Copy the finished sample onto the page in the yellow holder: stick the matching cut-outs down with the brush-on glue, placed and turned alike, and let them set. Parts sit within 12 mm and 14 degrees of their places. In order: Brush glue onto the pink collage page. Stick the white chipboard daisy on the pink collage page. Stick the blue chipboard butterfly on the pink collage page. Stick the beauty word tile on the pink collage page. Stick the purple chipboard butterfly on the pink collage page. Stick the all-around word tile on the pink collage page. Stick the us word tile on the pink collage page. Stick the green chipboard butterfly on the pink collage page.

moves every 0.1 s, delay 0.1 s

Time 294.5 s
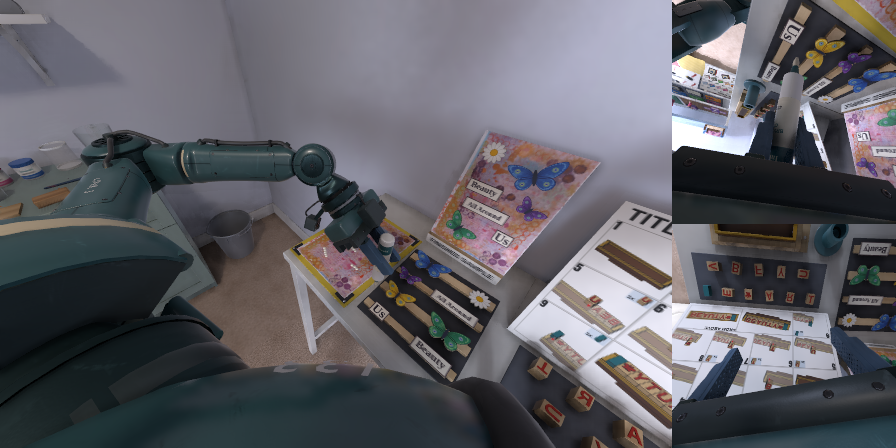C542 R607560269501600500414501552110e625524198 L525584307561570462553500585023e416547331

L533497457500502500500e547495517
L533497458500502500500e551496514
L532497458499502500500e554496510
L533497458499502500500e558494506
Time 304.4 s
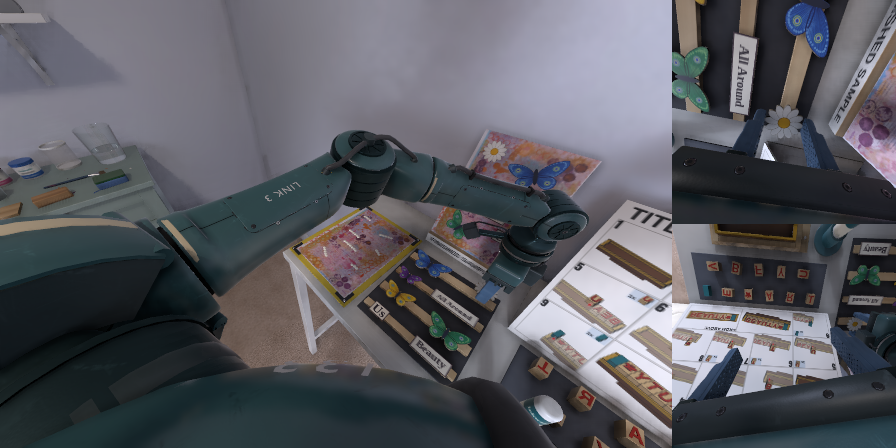C542 R607560269501600500414501552110e625524198 L579612313500600500572500569045e505542318

L491500510
L484500521e486495513
L477501530500501500500
L471501536
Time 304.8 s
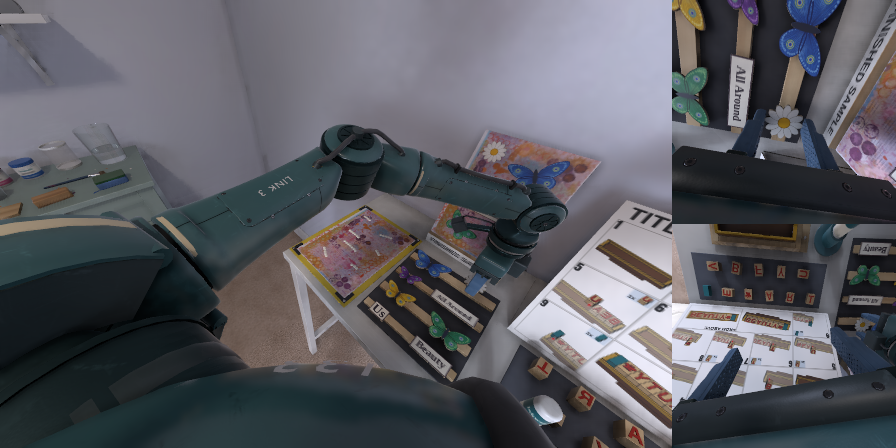C542 R607560269501600500414501552110e625524198 L574612319501600500572499569045e502541321

L468502539
L467501540499501501500
L467502541e470499516
L467502541500501501500e471497513
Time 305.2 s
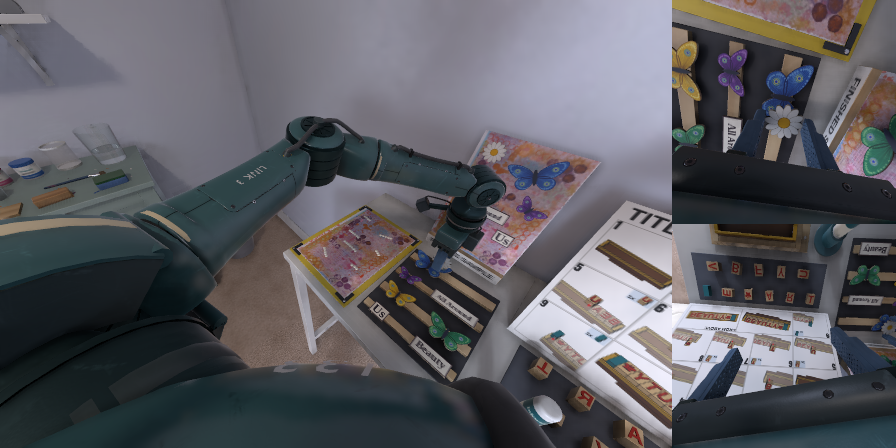C542 R607560269500600500414501552110e625524198 L560613336500600499573500568045e489541330

L468501541e473497511
L467501541501501500500e473501511
L467500542e473501509
L467501541500501500500e477501507
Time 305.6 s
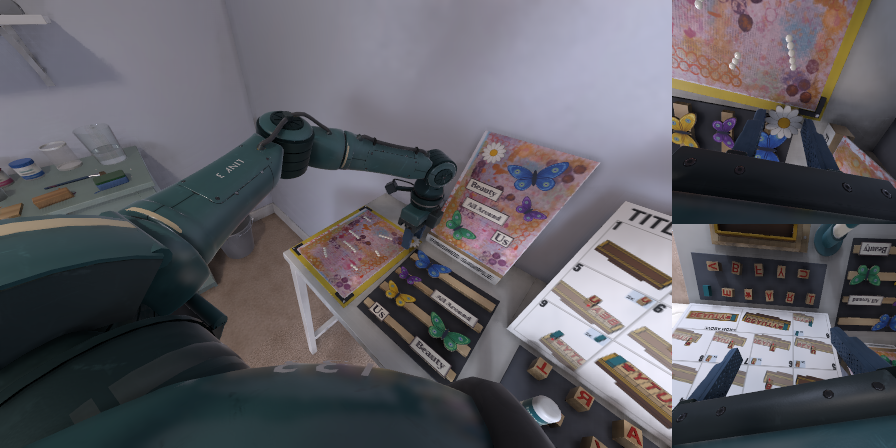C542 R607560269500600500414501552110e625524198 L546614354500600500574500567045e477541335

L468501541
L468501540500501501500
L468502539
L471501538
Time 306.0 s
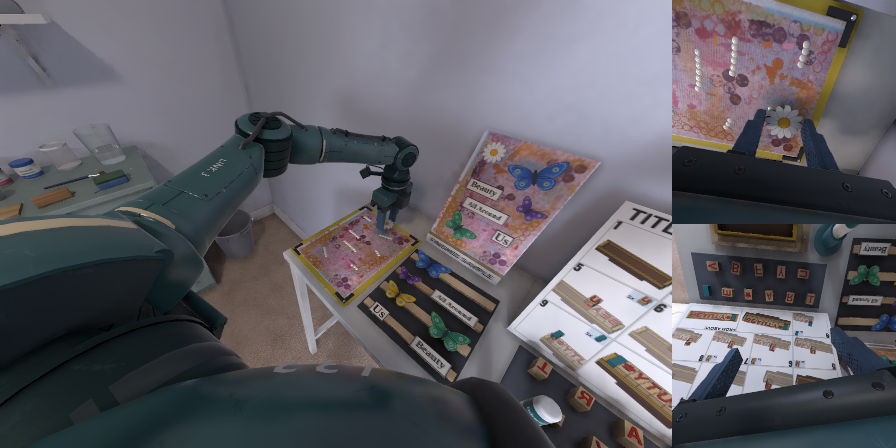C542 R607560269501600500414501552110e625524198 L532614371500600499575501566045e468542338

L474501534501501500500
L480501524
L488500515e497499500
L495499507e500498500
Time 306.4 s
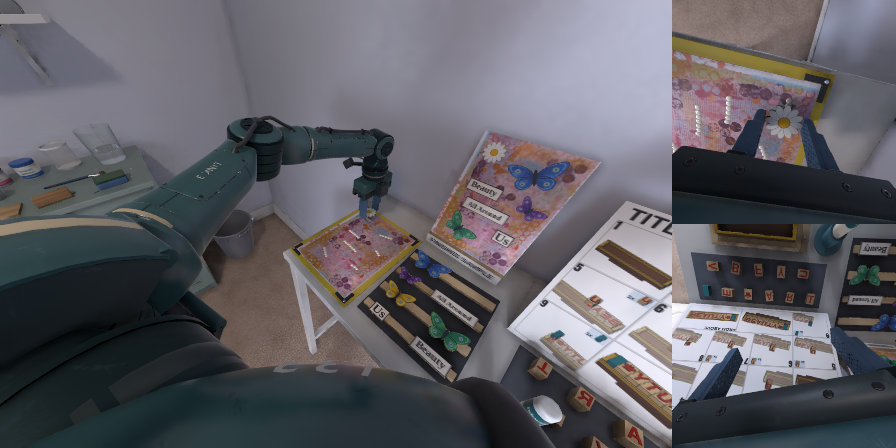C542 R607560269501600500414501552110e625524198 L522614383500600500576500565045e464544338

Le501498500
L500500500
hold
L500501500
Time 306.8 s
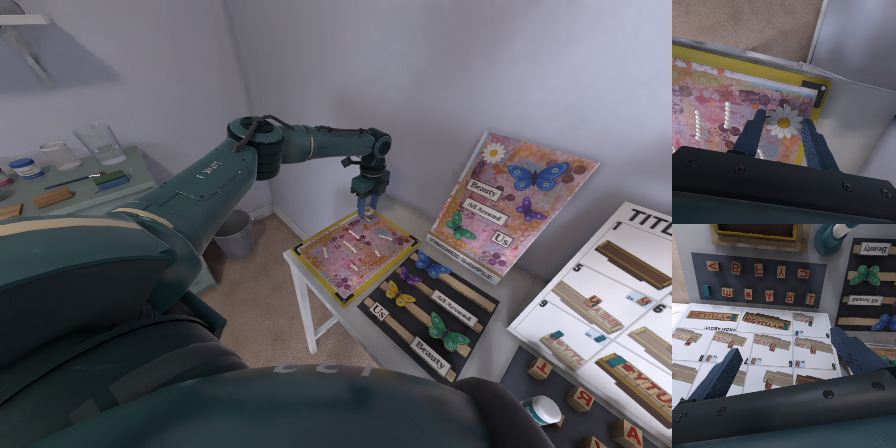C542 R607560269501600500414501552110e625524198 L521615384500600500576500565045e464544339

L500504500
L500508500
L500512501
L500515501500499500500
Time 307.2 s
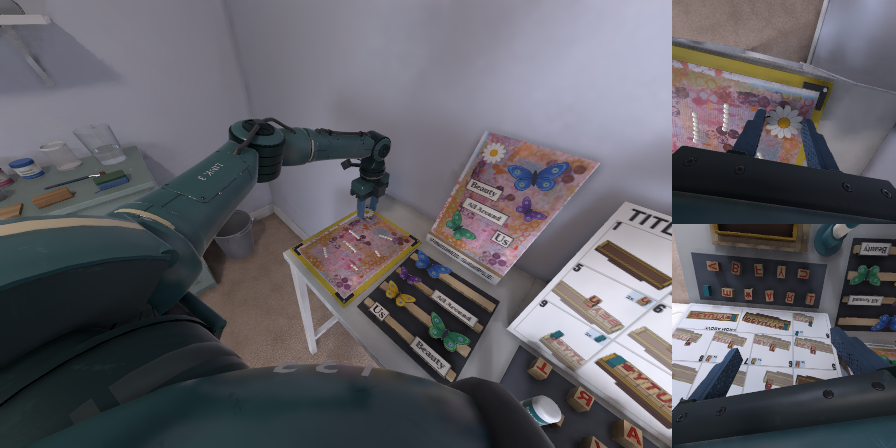C542 R607560269501600500414501552110e625524198 L521617384500600500576500565045e464545338

L500514500
L500510500
hold
hold
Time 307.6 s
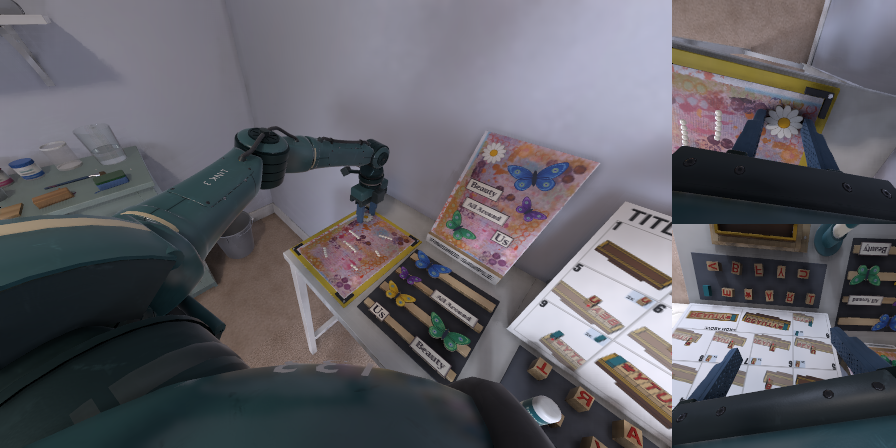C542 R607560269501600500414501552110e625524198 L521622385500600500575500566045e465548338

hold
L500500500500500500510
L500500500499500500507
hold
hold
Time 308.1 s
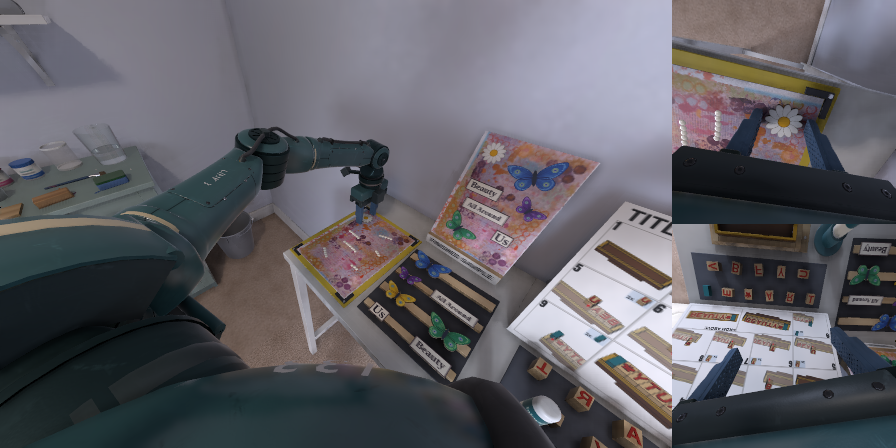C542 R607560269501600500414501552110e625524198 L521622385500600500575500566052e466548338

L500497500
L500492500
L502483497
L506474491
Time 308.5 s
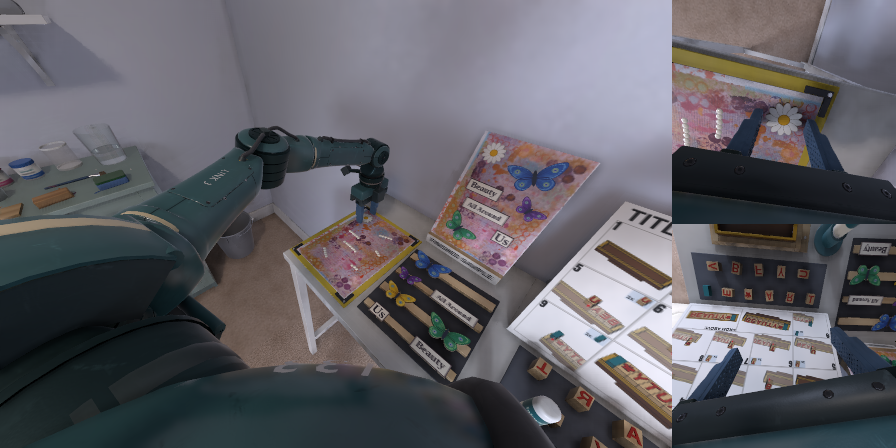C542 R607560269501600500414501552110e625524198 L521620384500600499575501566052e465547338

L514475481e496482502
L523486469500499500500e502486499
L529496462e508492498
L531500459e512495497
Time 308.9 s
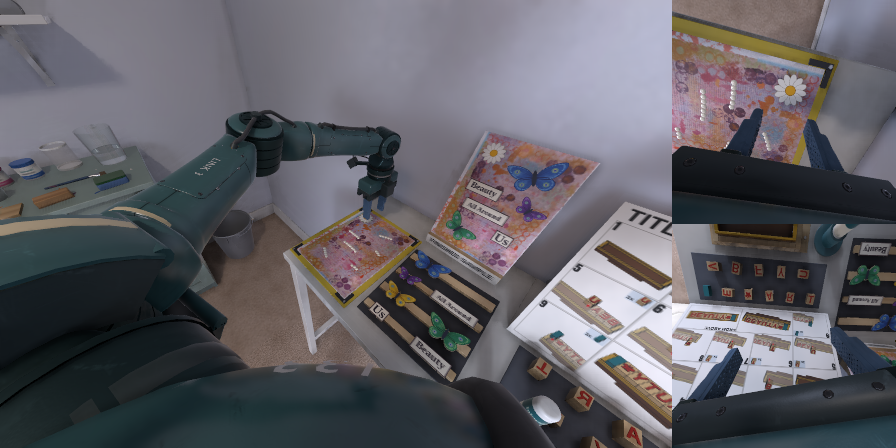C542 R607560269501600500414501552110e625524198 L527612377500600500575500566052e465541339

L530501459500499500500e516497497
L531501458e517497495
Re500499499 L531500459e520498494
L531500458499499500500e522498493
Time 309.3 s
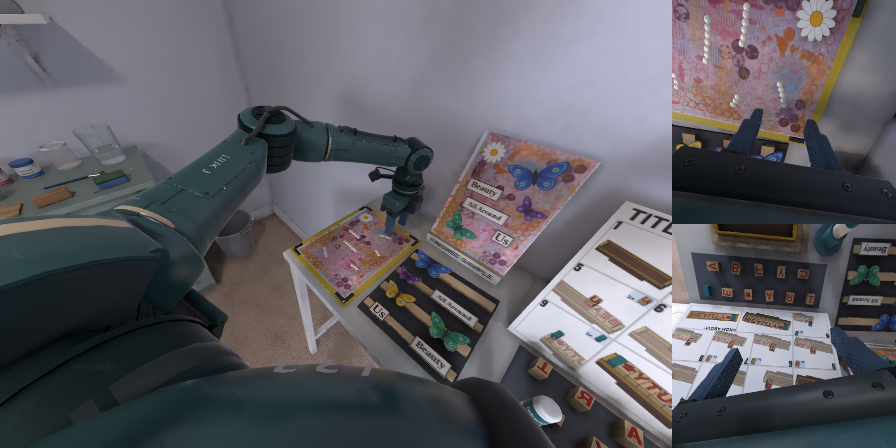C542 R607559269501600500414501552110e625524198 L540611359500600500574500567052e471538337

L530500460
L526501464
L521500471
L514500481500500499500
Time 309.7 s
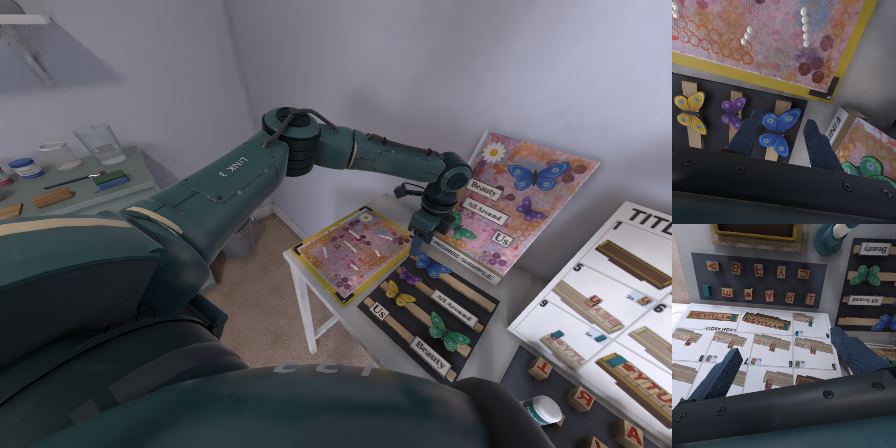C542 R607560269501600500414501552110e625524198 L553612343499600500573501568052e481539334

L508500490
hold
L501500499
hold
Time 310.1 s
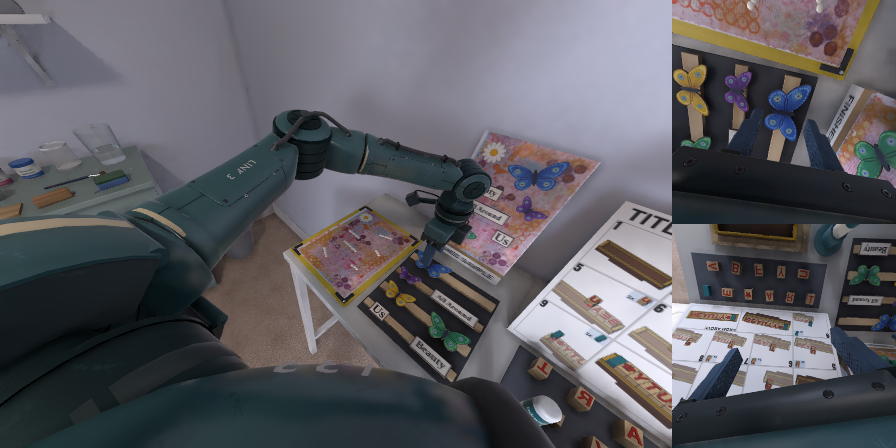C542 R607560269501600500414501552110e625524198 L557611337500600500573500568052e484539332

hold
L501504500500499500500
L501509499
L501516498500499500500
L501520498
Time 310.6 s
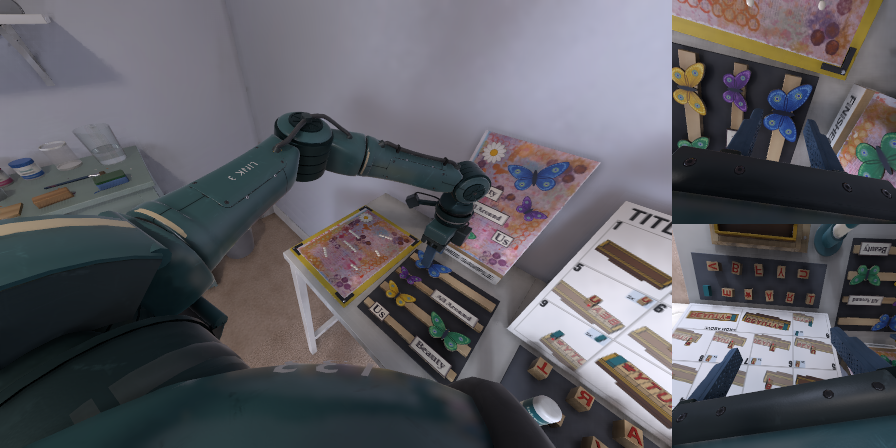C542 R607560269501600500414501552110e625524198 L557613337500600500573500569052e484540332

L501517499500499500500e505506498
L501512499
L500506500
hold
